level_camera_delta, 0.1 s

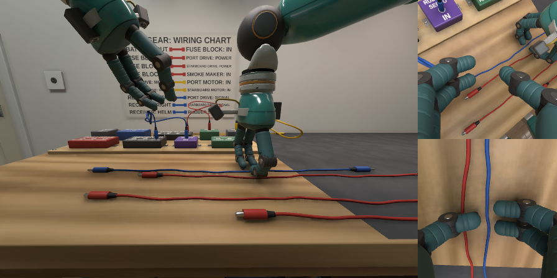R 83 122 255, 1 100 1, -12 -1 99, 12, tips 0 -15 129, 12 14 131, -12 14 131. L -87 -21 263, 47 82 34, 79 -21 -58, 26, tips 0 22 146, 12 -21 146, -12 -21 147. Base. Head 0 13. Camera 124, 0 22 98, 100 0 0

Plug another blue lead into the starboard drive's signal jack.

R500504500500500500501t500501499i500500500m500501500 L500500500500500500499t500500500i500500500m500500500
